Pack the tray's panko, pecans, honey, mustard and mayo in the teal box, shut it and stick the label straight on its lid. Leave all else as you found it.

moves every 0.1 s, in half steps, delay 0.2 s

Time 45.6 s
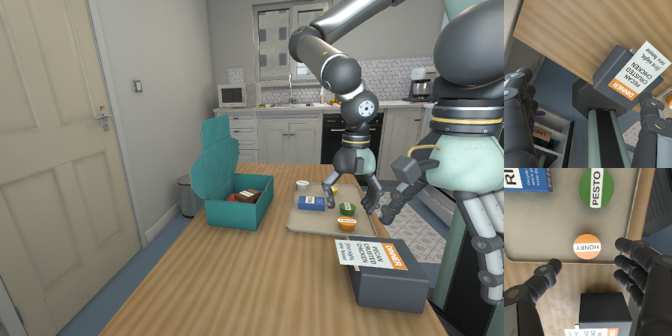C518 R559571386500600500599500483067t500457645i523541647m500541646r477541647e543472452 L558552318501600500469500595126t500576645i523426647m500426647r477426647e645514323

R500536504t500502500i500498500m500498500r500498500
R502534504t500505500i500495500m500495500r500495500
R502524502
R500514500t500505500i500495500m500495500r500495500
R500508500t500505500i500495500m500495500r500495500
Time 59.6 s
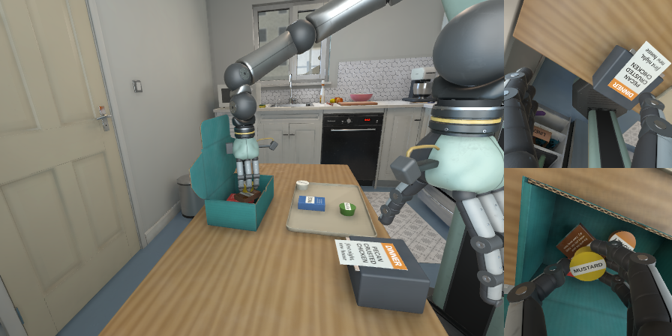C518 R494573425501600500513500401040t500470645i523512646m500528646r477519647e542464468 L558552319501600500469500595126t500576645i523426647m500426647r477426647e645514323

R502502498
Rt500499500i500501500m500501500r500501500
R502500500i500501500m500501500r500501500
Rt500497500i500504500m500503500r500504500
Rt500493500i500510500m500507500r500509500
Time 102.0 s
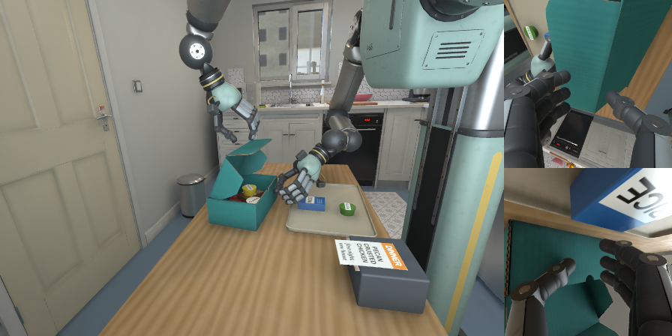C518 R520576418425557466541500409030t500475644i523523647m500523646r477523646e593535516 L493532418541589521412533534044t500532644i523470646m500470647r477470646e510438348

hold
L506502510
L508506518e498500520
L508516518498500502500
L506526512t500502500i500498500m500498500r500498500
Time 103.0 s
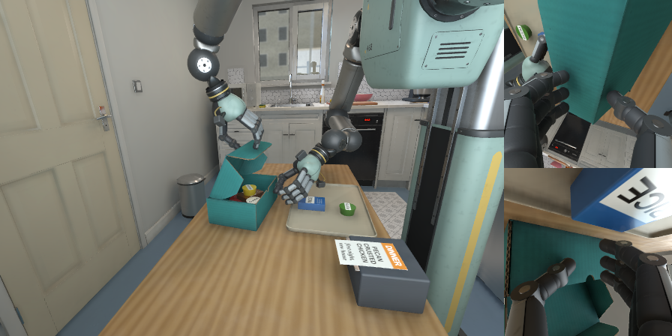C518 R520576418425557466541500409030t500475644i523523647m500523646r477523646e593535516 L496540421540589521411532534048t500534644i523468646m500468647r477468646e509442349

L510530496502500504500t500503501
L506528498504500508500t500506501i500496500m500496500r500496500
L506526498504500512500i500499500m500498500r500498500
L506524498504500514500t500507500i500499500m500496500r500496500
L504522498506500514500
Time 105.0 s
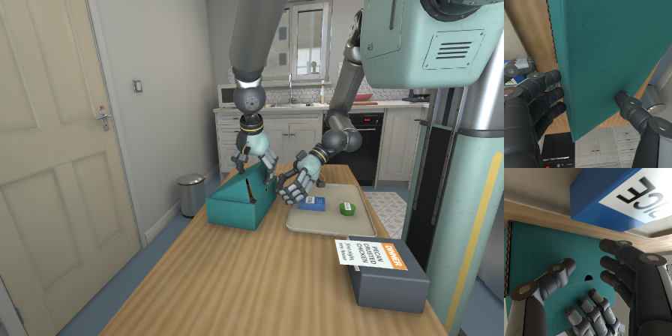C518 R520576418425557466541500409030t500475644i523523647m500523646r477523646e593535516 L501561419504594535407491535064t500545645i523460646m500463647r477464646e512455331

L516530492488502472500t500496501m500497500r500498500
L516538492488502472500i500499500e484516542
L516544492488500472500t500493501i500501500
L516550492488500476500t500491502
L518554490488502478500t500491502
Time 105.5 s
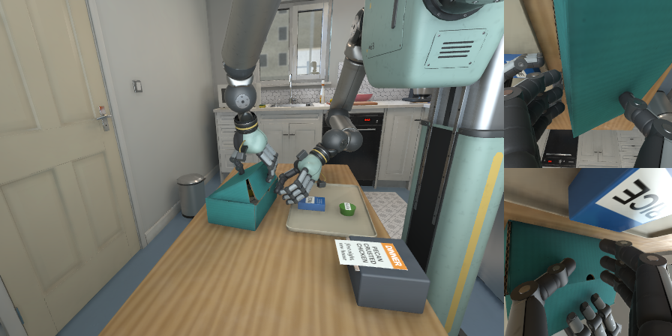C518 R521576418425557466541500409030t500475644i523523647m500523646r477523646e593535516 L502560419515594532406503535070t500548643i523459646m500460647r477462646e510454335

Lt500490503
R498500500 L498502500500500500500t500490504i500499500m500499500r500499500
Lt500489504
Lt500490503
Li500503500
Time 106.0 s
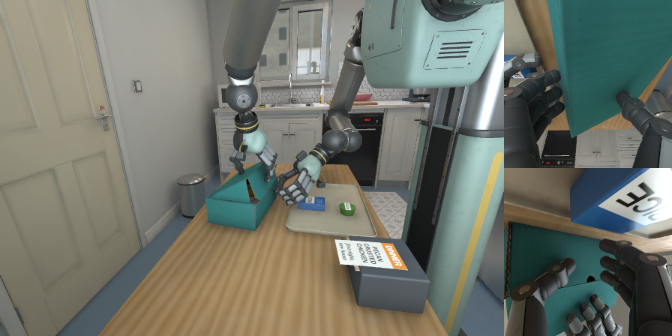C518 R520577418425557466541500409030t500475644i523523647m500523646r477523646e593535516 L500560419511594533406499534066t500542646i523456646m500458647r477461646e511454333

hold
Lt500495500i500506500m500502500
L504502500t500495499
L504500500i500507500m500503500
Lt500498498i500503500m500501500
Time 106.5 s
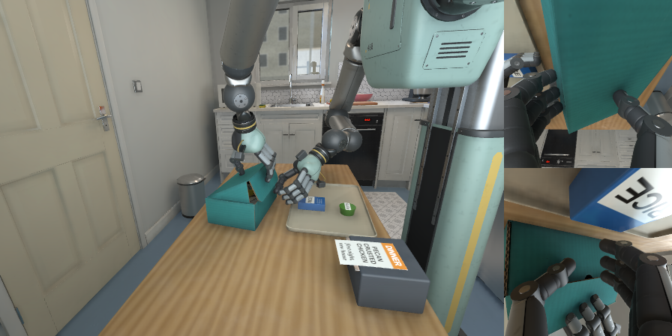C518 R520576418425557466541500409030t500475644i523523647m500523646r477523646e593535516 L500560419513594532406501534066t500542647i523455647m500457647r477460646e511454334

R502500500 L502496496492492498500t500499498i500501500
L502490494484480500500t500491498i500505500m500505500r500505500
L500484496488480506500
L496482500496490510500t500495499i500504500m500504500r500504500
L494488502502500506500t500496500i500505500m500505500r500505500
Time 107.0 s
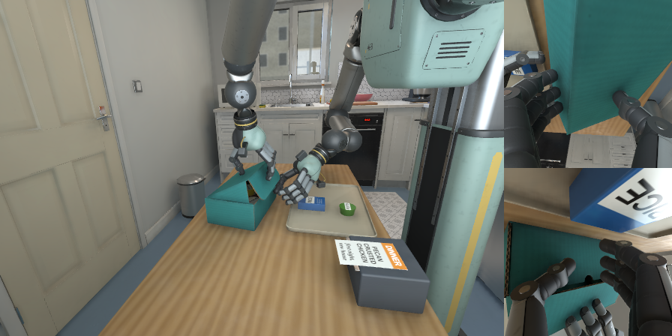C518 R520576418425557466541500409030t500475644i523523647m500523646r477523646e593535516 L500558418509596527403502524060t500538645i523457647m500459647r477462646e510452336

L490496504504504502500t500496500i500505500m500505500r500505500
L490504506504508500500t500503500m500502500r500499500
L490508508504512500500i500505500
L494512508504512502500t500505500i500505500
L498514506504510504500t500504501
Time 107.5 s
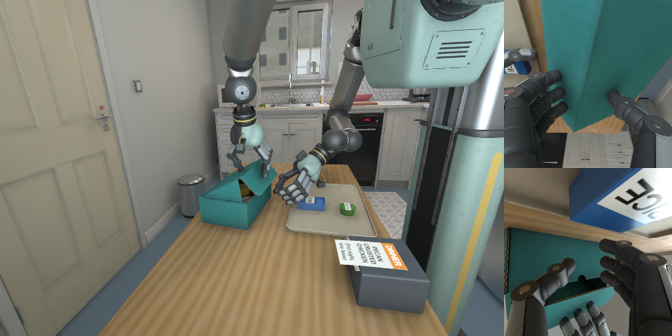C518 R520576418425557466541500409030t500475644i523523647m500523646r477523646e593535516 L498558420508595529404499529055t500536645i523460647m500463647r477465646e510452336

L502514502504508508500t500504501i500506500
L504514500504506510500
hold
L504506500i500505499
Li500505499
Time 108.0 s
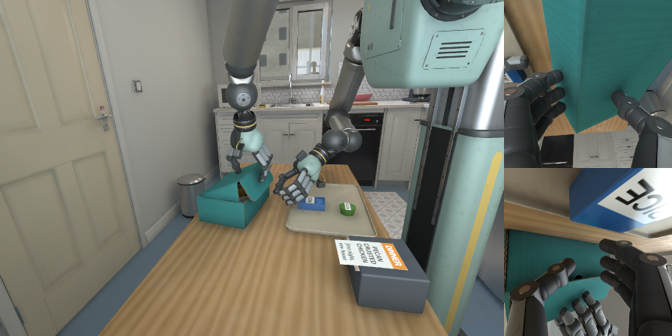C518 R520576418425557466541500409030t500475644i523523647m500523646r477523646e593535516 L497560420504595531406493534059t500540645i523462647m500463647r477464646e510453335

Li500505499
Lt500499500
R508490508498500498500
R518480518494502492500
R530486542488504484500 Li500505499
R539494570482504478500 Lt500499500
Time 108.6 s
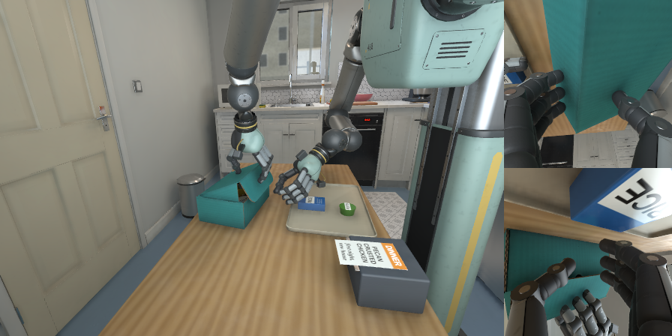C518 R521575419426558466541498409030t500475644i523523647m500523646r477523646e594534519 L497561420504595532406493534059t500540645i523463647m500463647r477464646e510454335

R523498590480506474500
R499494600480506472500 Lt500498500
R469488598482506470500 Li500505500
R447484586484506470500 L502502500
R429480575486506470500e446408546 Lt500498500
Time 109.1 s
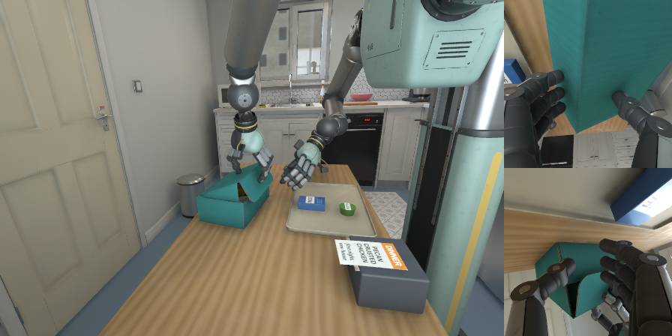C518 R526573440438567458533474409030t500475644i523523647m500523646r477523646e592508547 L497561420504595531406493534059t500540645i523463646m500463647r477464646e510454335

R415478565488506470500 Lt500498500i500506500
R402476555490508470500 Lt500497500
R398476545490508468500
R396478531490508468500
R390480523492510466500
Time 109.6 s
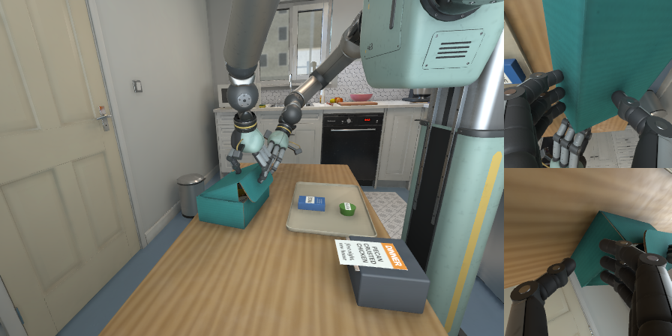C518 R504568458455576453518456412030t500475644i523523647m500523646r477523646e577493552 L497561420504595531406493534058t500539645i523462647m500463647r477464646e510454335

R390488509494510466500 L504500500498498500500
R392496497494510466500e387504429 L504496500494494498500t500497500
R400506481496512466500e383500415 L504492502488490496500i500506499
R410516467498512466500 L502486502482486496500
R432530455498510466500 L502480500482484496500
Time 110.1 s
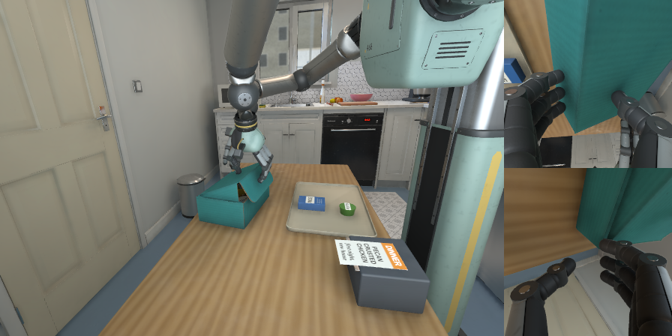C518 R475566462477583450493447415030t500475644i523523647m500523646r477523646e550494536 L497560421504596528405495531058t500539645i523464647m500463647r477464646e510452338

R449538444500512466500 L502476500482484496500
R477544440502512466500 L502476500484488494500t500500499e496474546
R503542440502512468500 L500474502488494492500t500501500i500501500e498474536
R524532456504510476500 L498474502492496494500i500499500e498486522
R534516472504506486500 L498474502494496498500
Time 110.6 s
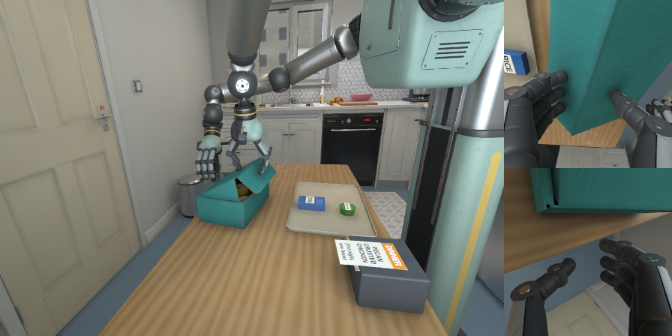C518 R461575447500586449468452418030t500475644i523523647m500523646r477523646e527494505 L497555421506599513402503519056t500537645i523467646m500463647r477464646e509446349

R528504486 L500482500496498500500t500501500i500497500
R514500496 Li500496501
hold
hold
Ri500501500 Li500499500
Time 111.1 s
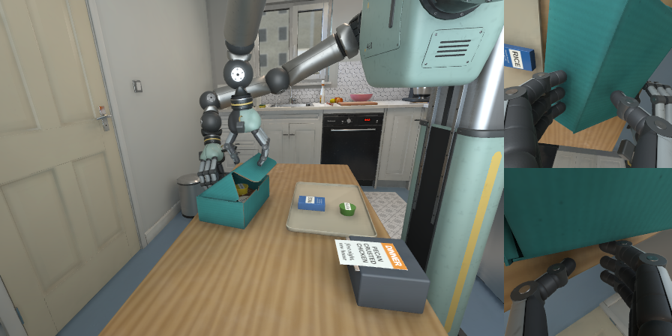C518 R467579442506587451460457419030t500475644i523523647m500523646r477523646e528495503 L497550421508599509402506517057t500538645i523464646m500463647r477464646e509444350

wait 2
R504498498
hold
R504496498
hold
R504498498
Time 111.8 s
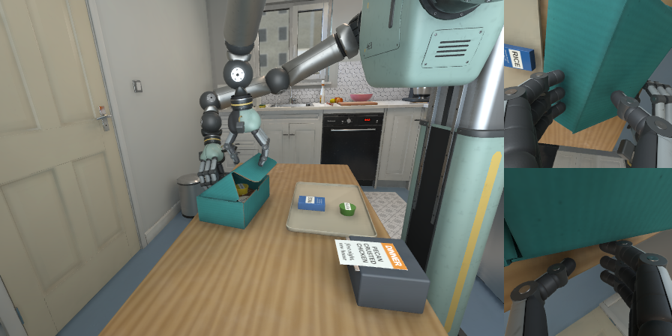C518 R467579442506587451460457419030t500475644i523523647m500523646r477523646e528495503 L496550421508599509402506517057t500538645i523463647m500463647r477464646e509444350

L502500500500500498500
L498504502502502494500
L494508504504504492500
L492510506508506496500
L490512506512508502500
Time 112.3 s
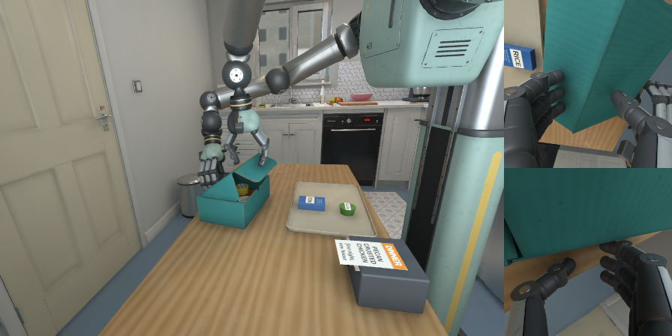C518 R467579442506587451460457419030t500475644i523523647m500523646r477523646e528495503 L496551421511599510402509518057t500538645i523463647m500463647r477464646e508445351

L488512506512510504500
L488514506510512502500i500502500
L488516508508512498500
L488516508506512498500i500504499
L492514508506512502500
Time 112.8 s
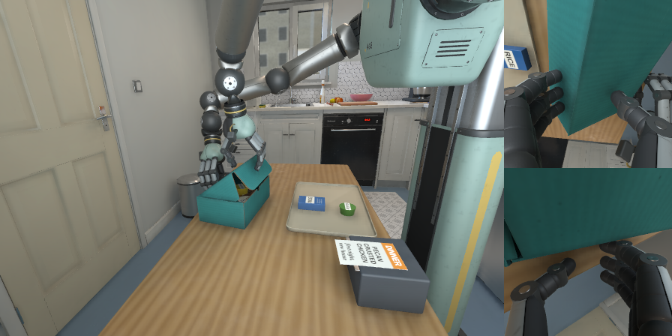C518 R467579442506587451460457419030t500475644i523523646m500523646r477523646e528495503 L493555423513598518404508528059t500538645i523461647m500461647r477462646e508449349

L496514506506510504500i500505499m500504499
L500516502504506510500r500503501
L504516498506502516500i500506500
L508516496508500520500i500507500m500505500
L510516494508496524500r500504500
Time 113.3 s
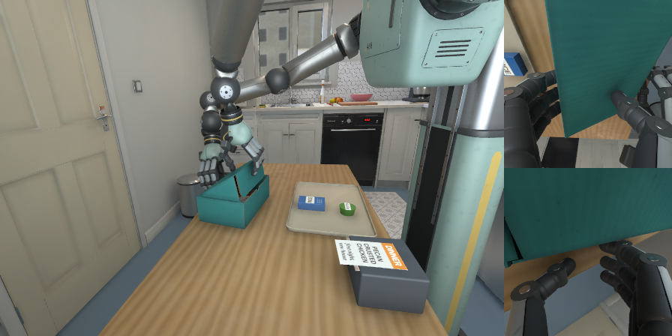C518 R466579442506587451460457419030t500475644i523523646m500523646r477523646e528495503 L492559425512597521407503537060t500538645i523461646m500461646r477461647e508451348

L512516492510494526500i500507500m500505500
L512514492510494524500
L508508496506496514500m500504500r500503499
L502502498502498506500
L498500500m500503501
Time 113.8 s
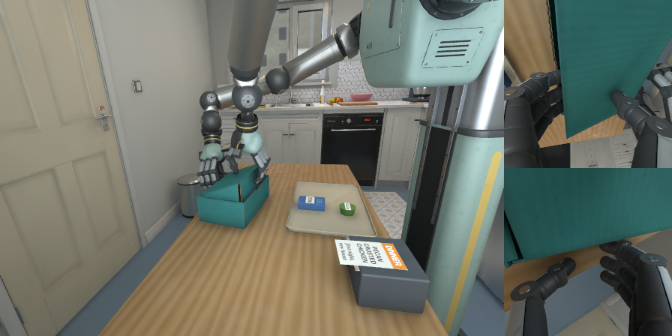C518 R466579442506587451460457419030t500475644i523523646m500523646r477523646e528495503 L495563423493595529407483533057t500538645i523464646m500464646r477463647e509454339

hold
L498498498500500500500
L504492492500500492500i500504500m500502500
L508486486500502484500i500503500r500501500
L514482482498504478500r500499500e502484496
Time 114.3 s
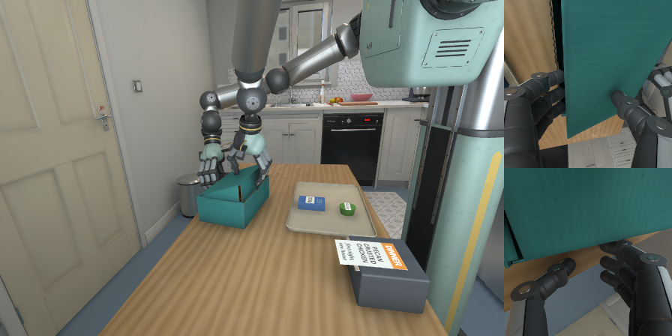C518 R466579442506587451460457419030t500475644i523523646m500523646r477523646e528495503 L496563423493595529407483533056t500538645i523464646m500464647r477464646e509454339

L522486480498504474500i500500501m500499499
L522496484498504472500i500497500m500498500
L514508488498504472500
L510518492496506474500m500498500
L508518494496504478500
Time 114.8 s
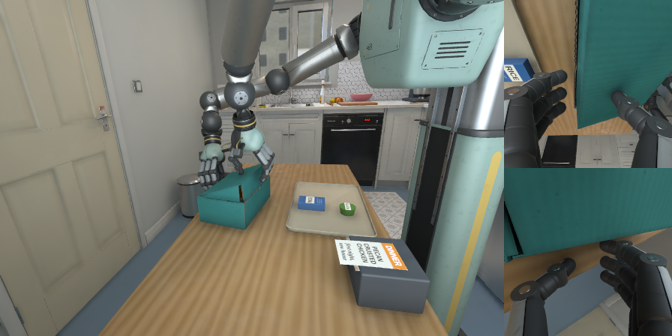C518 R467579441506587451460457419030t500475644i523523647m500523646r477523646e528496504 L500560419515595528407504536058t500540645i523465647m500464647r477464646e510453338

L506512496498502486500t500497500i500499500
L506506498
Lt500496500
hold
L506504498
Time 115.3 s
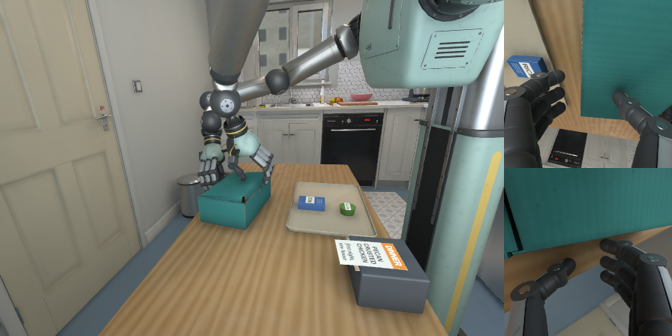C518 R467579441506587451460457419030t500475644i523523647m500523646r477523646e528496504 L500563418528592526409517538060t500540645i523463647m500463647r477464646e509455341

L506514498t500496500
L508522498
L508526498
L506522498
L504514498
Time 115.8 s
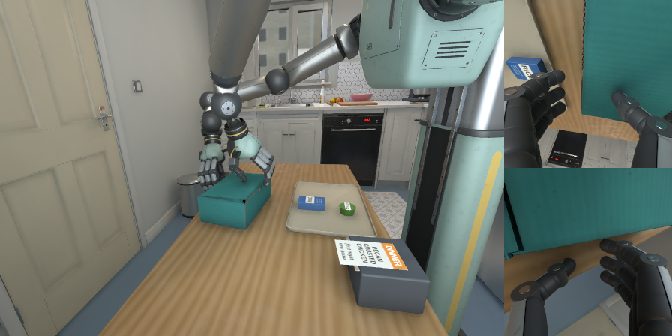C518 R467579442506587451460457419030t500475644i523523647m500523646r477523646e528496504 L501565418528592526409517538058t500538645i523463647m500463647r477464646e509457342

L506512496t500499501
Lt500500501
Lt500501501
R500494500 L508508496
R492480504 L508492496t500502501
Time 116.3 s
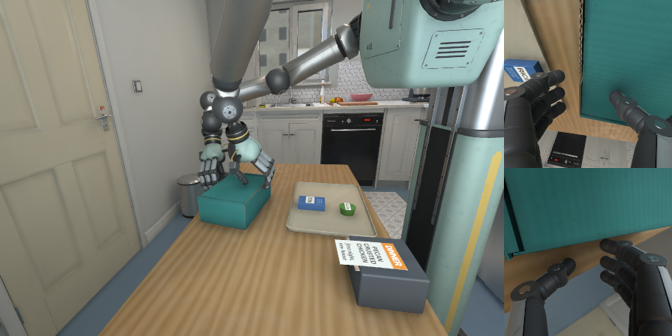C518 R467579442506587451460457419030t500475644i523523647m500523646r477523646e528496504 L501566418527593527409515538055t500536644i523463647m500463647r477464646e509457341

R488462512498498502500e490472508 L504472492496500498500t500498501i500502500m500502500r500502500
R506440526492494508500e507466556 L490446484492500506500t500495500i500505500m500505500r500505500
R534424536488490512500e537478594 L478440468486502514500
R564422531484490510500e555494600 L464464448480502520500t500494499i500505500m500505500r500505500
R582430521484490508500 L449496428476502522500t500495500i500505500m500505500r500504500
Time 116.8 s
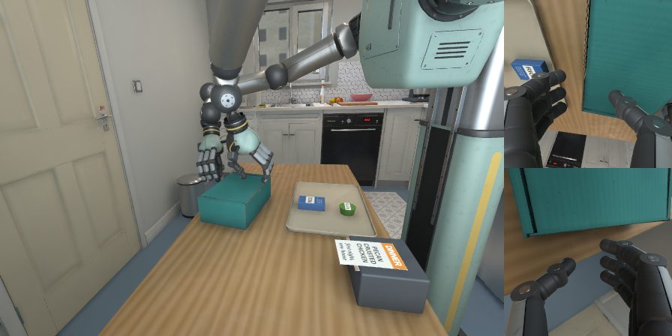C518 R468567446504585447466451420030t500475644i523523647m500523646r477523646e531490516 L498557414523595521409513538050t500534645i523467647m500466647r477467646e510449340

R590440507484488508500 L443514423476504522500t500495500i500505500m500505500r500504500
R596448493486488506500 L447518428480504520500t500495500i500505500m500505500r500504500
R600454479486490504500 L462514446484502516500t500495500i500505500m500505500r500504500e498492514
R600460469484490506500 L476508466488500512500t500495500i500505500m500505500r500504500
R600468461484488506500 L490502484t500495500i500505500m500505500r500504500
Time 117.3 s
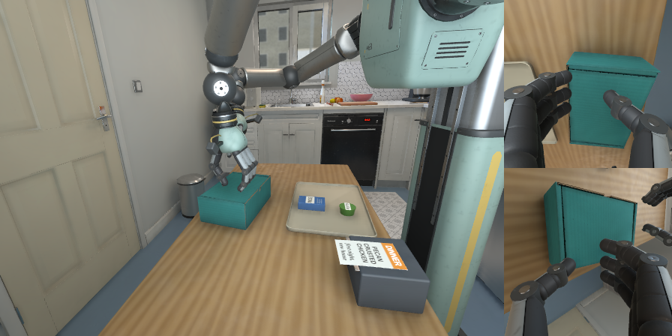C518 R492551447504577436478439424030t500475644i523523647m500523646r477523646e549491537 L484559395505600502408504539037t500528645i523473647m500473647r477473646e510444340

R598474453484488504500 Lt500495500i500505500m500505500r500504500
R591482443486490504500 L500500498t500495500i500505500m500505500r500504500
R587488435486490504500 Lt500495500i500505500m500505500r500504500
R583494429484490504500 Lt500495500i500505500m500505500r500504500
R579500421484490504500 Lt500495500i500505500m500505500r500504500
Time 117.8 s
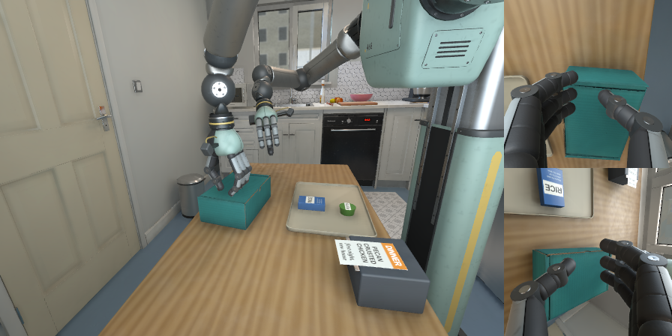C518 R518545434506568427488428432030t500475644i523523647m500523646r477523646e561495543 L483560393502600499408502539023t500521645i523480647m500480647r477478646e510443341

R573508417484492504500 Lt500495500i500505500m500505500r500504500
R567514411484492504500 Lt500495500i500505500m500505500r500504500
R557518407484490504500 Lt500495500i500505500m500505500r500504500
R549524408484490504500 Li500504500m500505500r500504500
R541530404482492504500 Lr500504500
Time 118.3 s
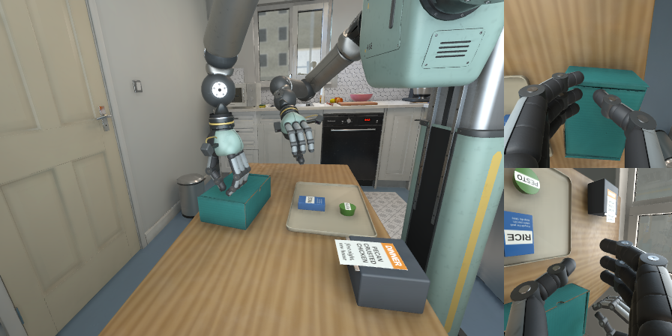C518 R537547411511557418497418443030t500475644i523523647m500523646r477523646e563508536 L483560393502600499408502539010t500514645i523487647m500487647r477484646e510443341

R531536402482492504500 Lm500502500r500504500
R523540400482492504500 Lr500504500
R513546400482492504500 Lt500497499i500502499m500502499r500500499
R499550404480492504500 Lt500499500i500501500m500501500r500502500
R487552410480494502500 Lm500499500
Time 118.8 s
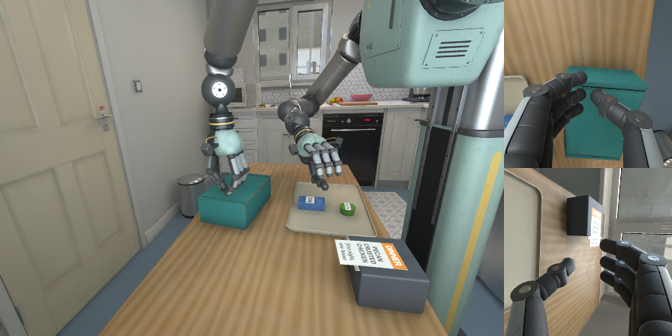C518 R544557383516542411504409458030t500475644i523523647m500523646r477523646e563525516 L483560393502600499408502539004t500512645i523490647m500490647r477489646e510443341

R479554416480494502500 Lm500499500
R471552426480496502500
R472538450484498498500
R478524470490498496500
R488510488
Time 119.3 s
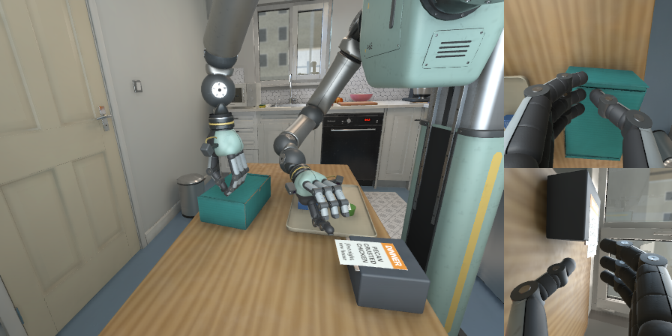C518 R538571362521525406506403476030t500475644i523523647m500523646r477523646e559532494 L483560393502600499408502539003t500511645i523491647m500490646r477490646e510443341

hold
hold
hold
hold
hold
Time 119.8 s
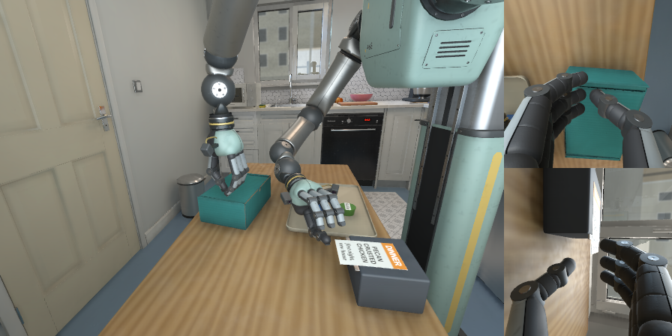C518 R536572360522523405505403477030t500475644i523523647m500523646r477523646e558532491 L483560393502600499408502539003t500511645i523491647m500490646r477490646e510443341

R500500502
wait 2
R502500498
R506500484 L504498500
R510498468t500501500i500498500m500499500r500499500 L506498500500498500500
R512496462t500504500i500495500m500496500r500495500
R510498466
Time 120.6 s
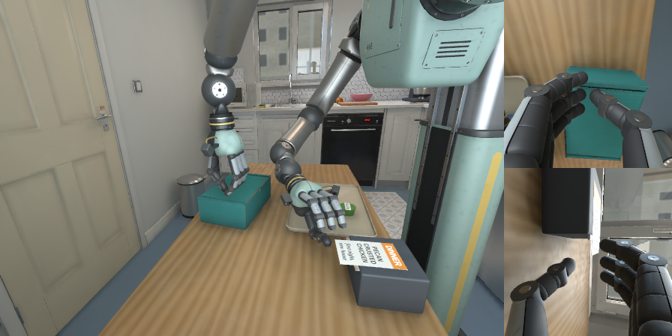C518 R537572357522523405505403477030t500475644i523523647m500523646r477522646e558532488 L483560393502600499408502538003t500511645i523491647m500490646r477490646e510443341

R508498474t500504500i500495500m500496500r500495500
R506498484t500504500i500495500m500496500r500495500
R506498490t500504500i500495500m500496500r500495500
R504498494t500504500i500495500m500496500r500495500
R502498496t500504500i500495500m500496500r500495500
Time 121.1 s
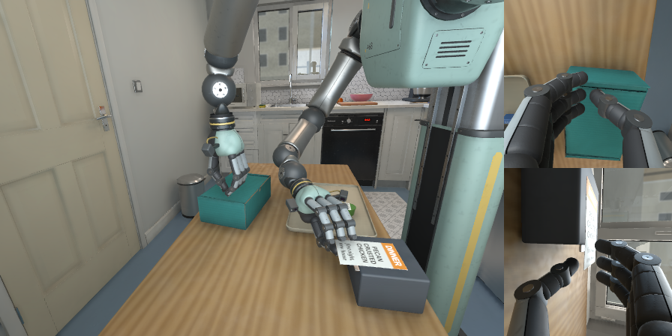C518 R539572350522523405505403477019t500481644i523516647m500517646r477516647e558533483 L483560393502600499407502538003t500511645i523491647m500490646r477490646e510443341

R502498498t500504500i500495500m500496500r500495500
Rt500504500i500495500m500496500r500495500
R502498500498500500500t500504500i500495500m500496500r500495500
Rt500504500i500495500m500496500r500495500
R502496500t500504500i500495500m500496500r500495500
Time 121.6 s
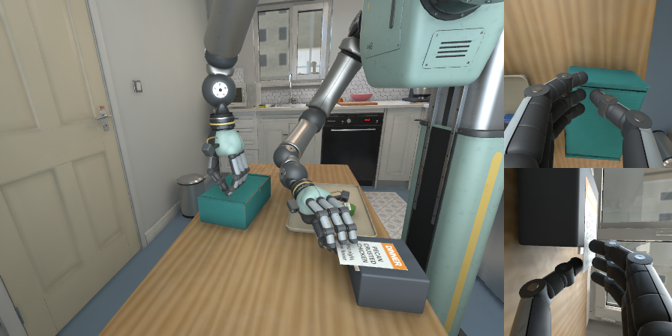C518 R539572349522523405505403478008t500486644i523509647m500512646r477509647e558533482 L483560393502600499407502538003t500511645i523491647m500490646r477490646e510443341

R506482498t500504500m500496500
R514464498t500504501m500496501r500498500
R522440498t500504501m500496501
R526420498t500505500m500499500
R522412504t500502498i500498499m500497498r500498499
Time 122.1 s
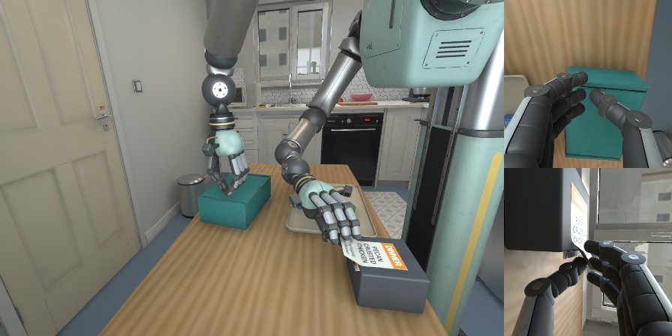C518 R541564349522523405505403478000t500490645i523504647m500508648r477504647e558533484 L483560393502600499407502538003t500511645i523491647m500490646r477490646e510443341

R510416518t500505497i500497499m500497498r500497499e486490528
R484448548498500504500t500503498e484484548
R461482574496500508500i500497499r500497499e491482564
R453498590494502510500t500504498m500495498e501480574
R457502596492502512500t500506497i500497499r500498499
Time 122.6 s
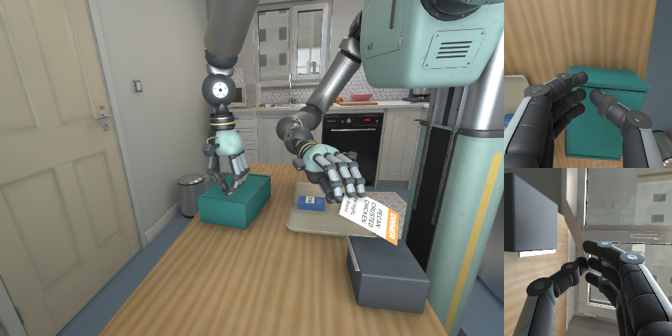C518 R538549361520523405509403479000t500492645i523502646m500507647r477501646e557531495 L483560393502600499407502538003t500511645i523491647m500490646r477490646e510444341

R465500598492500514500m500494498
R471498596494500514500r500498499
R471496596494502514500t500507497
R473494596494502514500i500497499m500493498
R471490596494502516500i500498499
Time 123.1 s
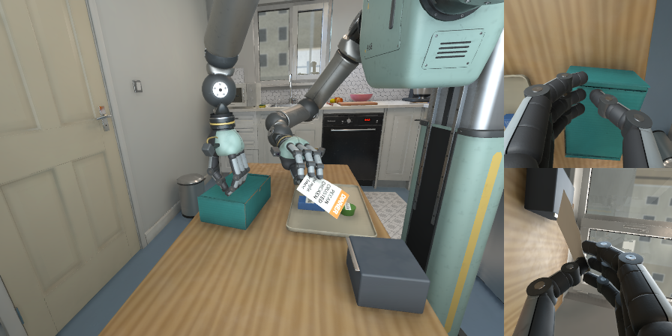C518 R529548388516519403521404485000t500492644i523501646m500507647r477499645e561524517 L483560393502600499407502538003t500511645i523491647m500490646r477490646e510443340

R467486594494502516500t500505498m500494498
R459486588494502516500m500494497
R449488582494502516500t500506497
R435490575494502516500
R425492567494502516500t500505498
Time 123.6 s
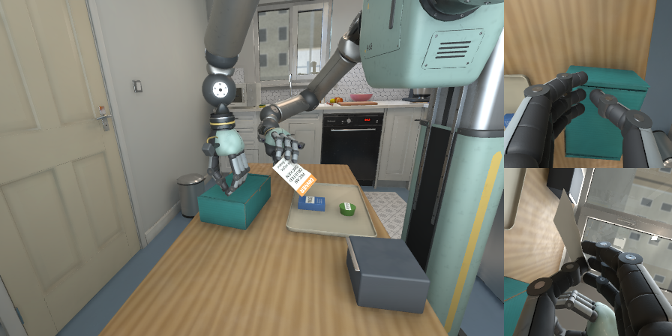C518 R518545410511516402534407488000t500492644i523501646m500507647r477499645e565514532 L483560393502600499407502538003t500511645i523491647m500490646r477490646e510443340

R418498555494502516500
R414502547494502516500
R414502537494502518500
R418504529496502518500
R440506519498502514500
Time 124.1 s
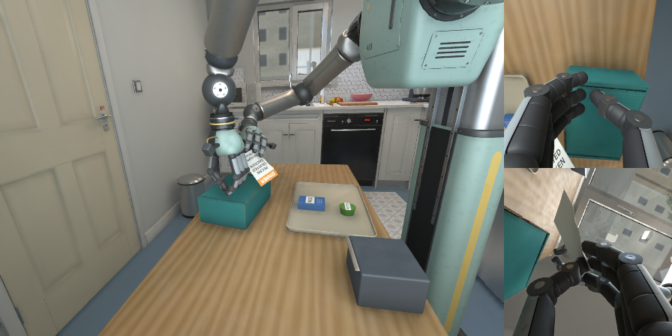C518 R495545426507512401549413493000t500492644i523501646m500507647r477499645e556508531 L483560393502600499407502538003t500511645i523491647m500490646r477490646e510443341

R458504510498502510500
R482502502498500506500
hold
hold
hold
